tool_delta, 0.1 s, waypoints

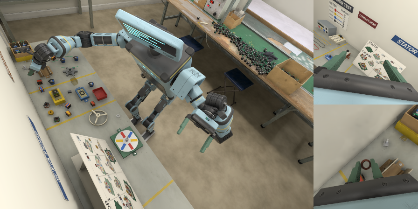R -597 899 771, -56 82 -7, -13 0 99, 29. L 280 580 267, -52 32 -79, -85 -22 47, 110. Base. Camera 968, 19 79 58, 97 -23 0

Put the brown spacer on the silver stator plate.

R496493488501501500471 L500500500 B500499500
